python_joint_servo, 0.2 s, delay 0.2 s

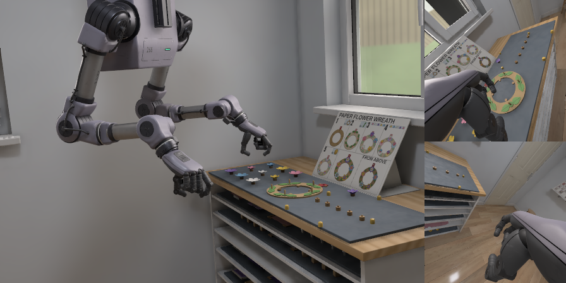R joints -31 2 125 -5 -58 11, 306 -291 150, 0 0 -100, 99 -15 0, 22, tips 15 21 109, 23 73 110, 5 43 74, -11 40 66, -27 37 59. L joints -32 3 125 -5 -57 11, 303 294 150, 0 0 -100, -99 -14 0, 33, tips 15 -14 111, 24 -79 112, 5 -44 74, -11 -40 66, -27 -38 59. Torso joints 654. Base. Camera 904 -1498 519, -40 90 -16, 92 39 -7
right.servo_j([-0.540, 0.026, 2.180, -0.090, -1.005, 0.191])
right.gripper.move(0.022)
right.move_thumb(0.015, 0.021, 0.109)
right.move_index(0.023, 0.073, 0.110)
right.move_middle(0.005, 0.043, 0.074)
right.move_ring(-0.011, 0.040, 0.066)
right.move_little(-0.027, 0.037, 0.059)
left.servo_j([-0.553, 0.051, 2.186, -0.079, -0.994, 0.199])
left.gripper.move(0.033)
left.move_thumb(0.015, -0.014, 0.111)
left.move_index(0.024, -0.079, 0.112)
left.move_middle(0.005, -0.044, 0.074)
left.move_ring(-0.011, -0.040, 0.066)
left.move_little(-0.027, -0.038, 0.059)
torso.move(0.654)
base.move(0.000, 0.000, 0.000)

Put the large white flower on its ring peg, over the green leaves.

right.move_index(0.023, 0.072, 0.110)
right.move_ring(-0.011, 0.040, 0.065)
right.move_little(-0.027, 0.038, 0.059)
left.servo_j([-0.668, 0.349, 2.039, 0.136, -0.714, 0.228])
left.move_index(0.023, -0.079, 0.112)
left.move_middle(0.005, -0.044, 0.075)
